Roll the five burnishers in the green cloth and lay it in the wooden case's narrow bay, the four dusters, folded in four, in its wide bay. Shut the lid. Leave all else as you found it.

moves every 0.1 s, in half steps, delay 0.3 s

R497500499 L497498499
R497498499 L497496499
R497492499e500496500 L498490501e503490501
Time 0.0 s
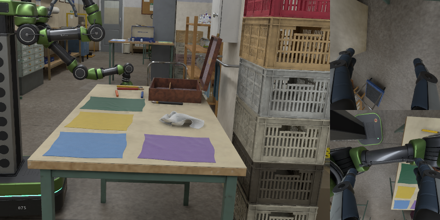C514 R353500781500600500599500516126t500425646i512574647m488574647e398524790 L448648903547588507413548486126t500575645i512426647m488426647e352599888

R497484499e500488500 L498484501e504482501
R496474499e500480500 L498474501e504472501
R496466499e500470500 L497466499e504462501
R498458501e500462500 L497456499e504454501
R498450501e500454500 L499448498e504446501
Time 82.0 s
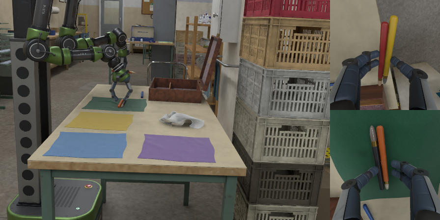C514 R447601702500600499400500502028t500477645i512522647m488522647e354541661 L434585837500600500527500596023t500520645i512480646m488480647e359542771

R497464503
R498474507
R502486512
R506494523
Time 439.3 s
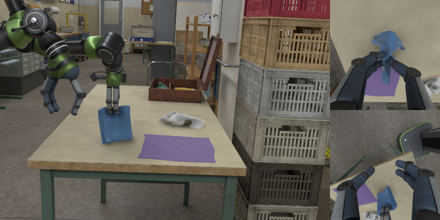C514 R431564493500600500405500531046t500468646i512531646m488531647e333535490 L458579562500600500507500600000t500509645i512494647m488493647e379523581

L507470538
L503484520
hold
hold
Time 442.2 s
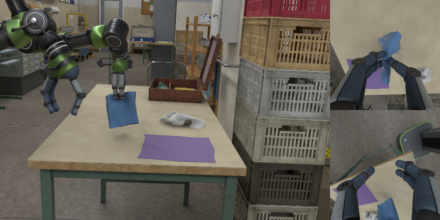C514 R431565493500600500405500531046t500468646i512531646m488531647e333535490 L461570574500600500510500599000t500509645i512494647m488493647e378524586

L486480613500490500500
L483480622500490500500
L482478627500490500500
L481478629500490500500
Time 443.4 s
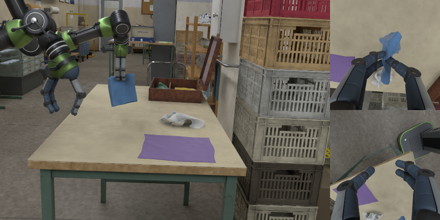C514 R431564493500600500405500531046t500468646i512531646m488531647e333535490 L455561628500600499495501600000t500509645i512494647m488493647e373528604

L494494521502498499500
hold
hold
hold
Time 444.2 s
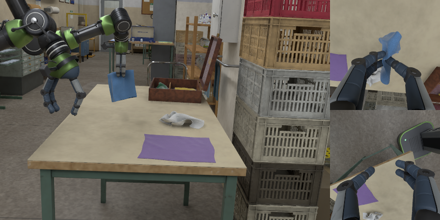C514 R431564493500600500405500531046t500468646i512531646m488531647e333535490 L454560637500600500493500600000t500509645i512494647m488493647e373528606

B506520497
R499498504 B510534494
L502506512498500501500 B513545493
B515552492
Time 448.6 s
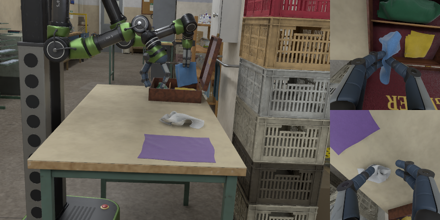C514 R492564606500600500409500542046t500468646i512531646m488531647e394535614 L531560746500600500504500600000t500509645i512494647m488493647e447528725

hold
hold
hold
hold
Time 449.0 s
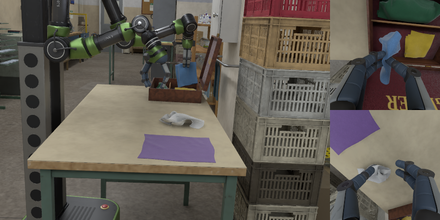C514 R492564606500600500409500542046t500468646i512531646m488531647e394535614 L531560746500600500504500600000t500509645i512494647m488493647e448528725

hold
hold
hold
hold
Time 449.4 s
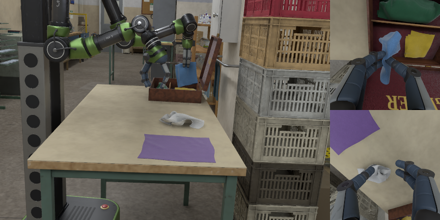C514 R492564606500600500409500542046t500468646i512531646m488531647e394535614 L531560746500600500504500600000t500509645i512494647m488493647e448528725

L497498503
L498498526
L499498553
L500500580
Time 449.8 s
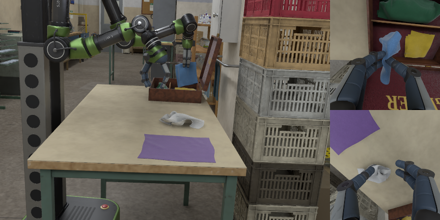C514 R492564606500600500409500542046t500468646i512531646m488531647e394535614 L531560746500600500504500600000t500509645i512494647m488493647e447528725

L502500599
L503500613
L502500622
L501500626502502499500
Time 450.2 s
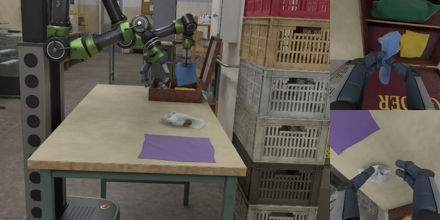C514 R492564606500600500409500542046t500468646i512531646m488531647e394535614 L532560757500600499504501600000t500509645i512494647m488493647e449527729

L501500626
L502500622
L502500616
L501500603
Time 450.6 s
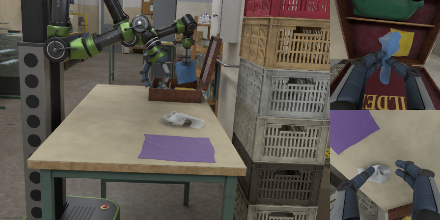C514 R492564606500600500409500542046t500468646i512531646m488531647e394535614 L533560776500600499505501600000t500509645i512494647m488493647e452525736

L501502589
L500506574
L499512564
L497522554
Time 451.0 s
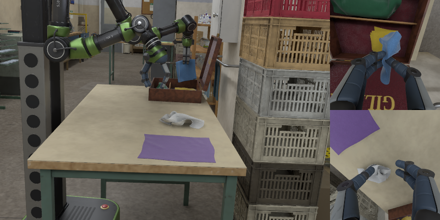C514 R492564606500600500409500542046t500468646i512531646m488531647e394535614 L534561794500600499505501600000t500509645i512494647m488493647e455522743

L499528547
L500534536
L499536528
L498538518
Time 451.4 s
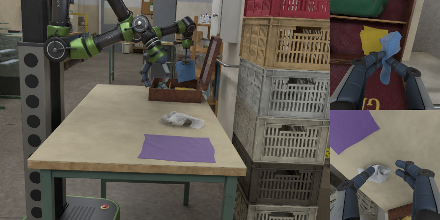C514 R492564606500600500409500542046t500468646i512531646m488531647e394535614 L534564804500600500505500600000t500509645i512494647m488493647e457520747

L499538509
L499540504
L498538501
L497534497
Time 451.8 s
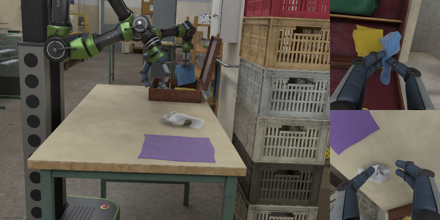C514 R492564606500600500409500542046t500468646i512531646m488531647e394535614 L534571808500600500505500600000t500509645i512494647m488493647e457519749

L497528491502500499500
L497524484504500499500
L497520478506500500500
L497518473508500499500
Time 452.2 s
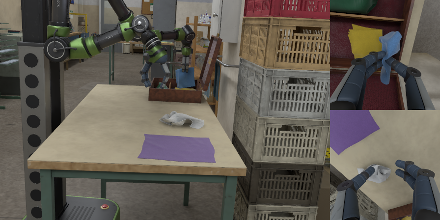C514 R492564606500600500409500542046t500468646i512531646m488531647e394535614 L534577808500600500505500600000t500509645i512494647m488493647e457519749

L497518472508500499500
L497520472510500499500
L498522469512500498500
L495524468516500499500
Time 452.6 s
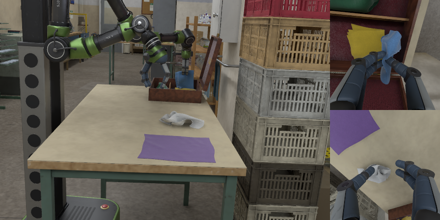C514 R492564606500600500409500542046t500468646i512531646m488531647e394535614 L534580804500600504505496600000t500509645i512494647m488493647e456521746

L497526465519500500500
L497526465521500499500
L496526463521500499500
L496526463521500499500
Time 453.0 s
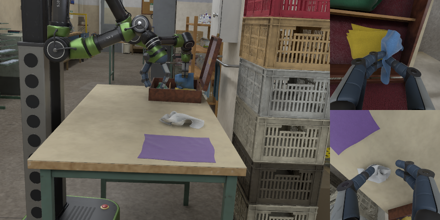C514 R492564606500600500409500542046t500468646i512531646m488531647e394535614 L534584800501599512505488599000t500509645i512494647m488493647e453523742

L496526463521500499500
L496528463521500499500
L498526463520500497500
L498528463520500497500
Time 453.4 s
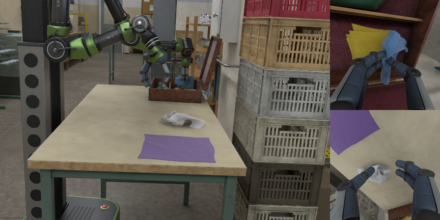C514 R492564606500600500409500542046t500468646i512531646m488531647e394535614 L534589794501597523505477597000t500509645i512494647m488493647e451525737

L497526465521500499500
L497524465521500499500
L496522463523500499500
L496522463523500499500
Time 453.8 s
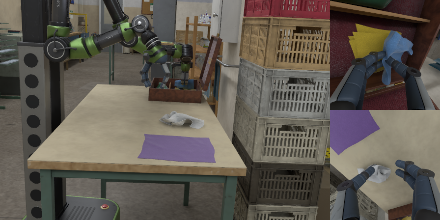C514 R492564606500600500409500542046t500468646i512531646m488531647e394535614 L533593789502594534505466594000t500509645i512494647m488493647e450526733

L498520463523500499500
L498516469521502499500
L497512473517502500500
L497508484513500500500
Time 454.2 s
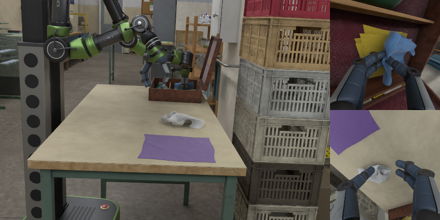C514 R492564606500600500409500542046t500468646i512531646m488531647e394535614 L533597783503589546504454589000t500509645i512494647m488493647e450526730

hold
L499500496502500499500
hold
L497498499
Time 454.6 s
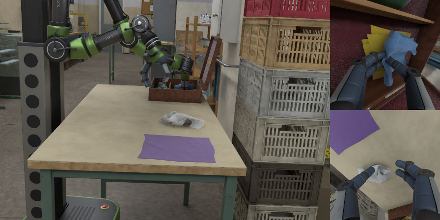C514 R492564606500600500409500542046t500468646i512531646m488531647e394535614 L533599780503585553505447585000t500509645i512494647m488493647e452526728

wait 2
L497498499502500499500
L496498495508500499500
L497500491517500500500
L496498489521498499500
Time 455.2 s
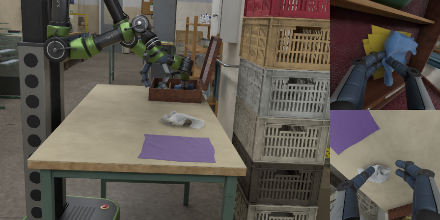C514 R492564606500600500409500542046t500468646i512531646m488531647e394535614 L533599780503585553505447585000t500509645i512494647m488493647e452526728

L497498486523498499500
L496496489t500492496i500507496m500507496
L497494491t500499499i500500499m500500498
L497494492t500506501i500493500m500493500
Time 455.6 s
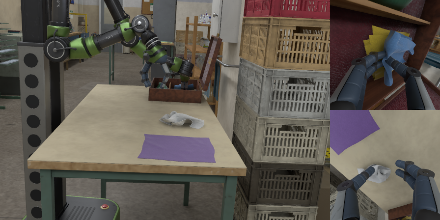C514 R492564606500600500409500542046t500468646i512531646m488531647e394535614 L533599779503579561504439579000t500509645i512494647m488493647e454525726

L498494494t500505501i500494500m500495500
L498492494t500510501i500489500m500490500
L498492494t500505500i500495500m500495500
L498492488t500506500i500493500m500493500
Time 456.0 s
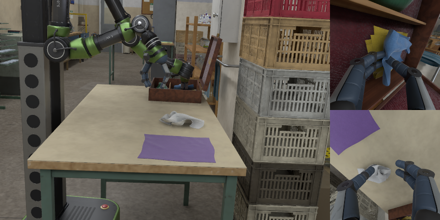C514 R492564606500600500409500542046t500468646i512531646m488531647e394535614 L533598778503577564503436577006t500512645i512490646m488489646e455524726

L497492480498500501500
L497492472496500501500t500505500i500495500m500495500
L497490467494502500500t500504500i500496500m500496500
L497488467492502501500t500504500i500496500m500496500
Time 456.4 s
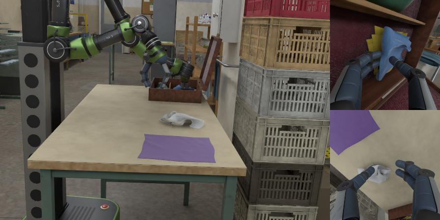C514 R492564606500600500409500542046t500468646i512531646m488531647e394535614 L532597776503577564503436577020t500519645i512482646m488482646e454525725

L497486472489500499500t500503500i500496500m500496500
L494482481485500501500
L492478490481500500500t500503500i500497500m500498500
L492470496475500500500t500502500
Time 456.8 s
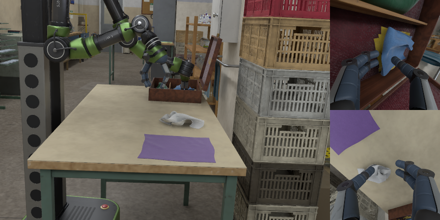C514 R492564606500600500409500542046t500468646i512531646m488531647e394535614 L532596771503580560504440580029t500524645i512478646m488477646e451526724

L491462499471500502500t500502500i500498500m500498500
L492454501466500501500
L490450501465500502500t500502500i500498500m500498500
L492448501465500502500
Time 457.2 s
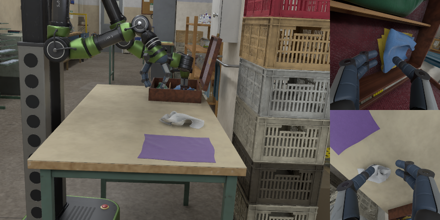C514 R492564606500600500409500542046t500468646i512531646m488531647e394535614 L531592769502587550504450586034t500526646i512475647m488475647e446528725

L492450501466500501500t500502500i500498500m500498500
L492456501468500500500
L494464500475500500500t500501500
L496474501483500500500
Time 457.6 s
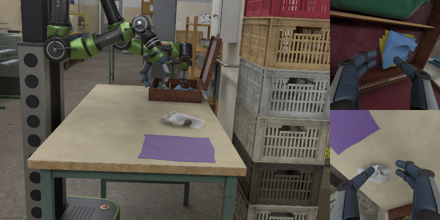C514 R492564606500600500409500542046t500468646i512531646m488531647e394535614 L530584769501595532505468595038t500528646i512473647m488473647e443530727

hold
hold
hold
hold
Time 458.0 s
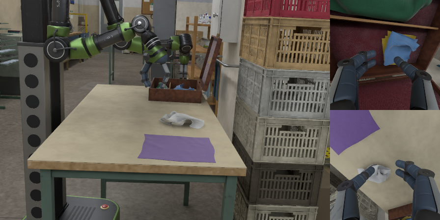C514 R492564606500600500409500542046t500468646i512531646m488531647e394535614 L530580769501598521505479598039t500529646i512472647m488472647e442530728

Lt500501500m500499500
L498500505498500501500
L497500510
L496500514496500501500
L496500514
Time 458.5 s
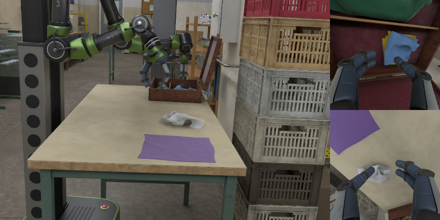C514 R492564606500600500409500542046t500468646i512531646m488531647e394535614 L530580769501598520505480598040t500529646i512472647m488472647e442530728

L499500515496500499500
L499500515496500499500i500499500
L497500516496500499500
L497502516
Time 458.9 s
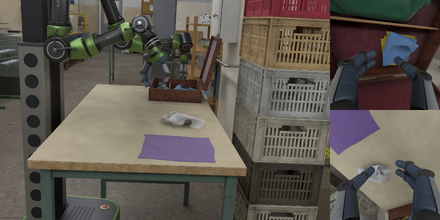C514 R492564606500600500409500542046t500468646i512531646m488531647e394535614 L530580771501598519505481598041t500530646i512472647m488472647e443529729

L497502516496500499500
L497502516
L497500516496500499500
L498500513496500501500
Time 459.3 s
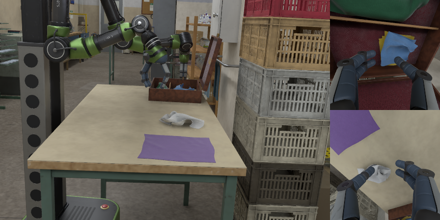C514 R492564606500600500409500542046t500468646i512531646m488531647e394535614 L530580774501599516505484599041t500530646i512471647m488472647e443529730

L498500513496500501500
L499502515496500501500
L497502516496500499500
L499500515t500501500m500499500
